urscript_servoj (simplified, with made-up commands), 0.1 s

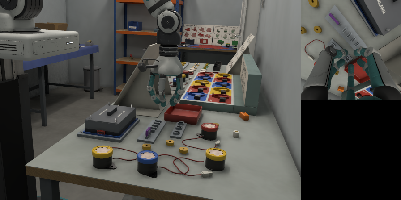R joints -3 38 107 0 35 -83, 576 27 899, 0 0 -100, 8 100 0, 36, tips 0 -26 146, 24 -8 147, 15 21 147, -15 21 146, -25 -8 146. Torso joints 734. Base. Camera 761 -900 1168, -24 93 -28, 97 26 4
servoj([-0.0489, 0.6560, 1.8630, 0.0035, 0.6178, -1.4406])
rq_move(197)
set_thumb([0.000, -0.026, 0.146])
set_index([0.024, -0.008, 0.147])
set_middle([0.015, 0.021, 0.147])
set_ring([-0.015, 0.021, 0.146])
set_little([-0.025, -0.008, 0.146])
set_torso([0.734])
set_base([0.000, 0.000, 0.0000])

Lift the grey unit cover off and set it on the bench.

servoj([-0.0495, 0.6563, 1.8612, 0.0026, 0.6201, -1.4396])
rq_move(194)
set_thumb([0.000, -0.028, 0.147])
set_index([0.027, -0.009, 0.148])
set_middle([0.016, 0.023, 0.147])
set_ring([-0.017, 0.023, 0.147])
set_little([-0.028, -0.009, 0.147])
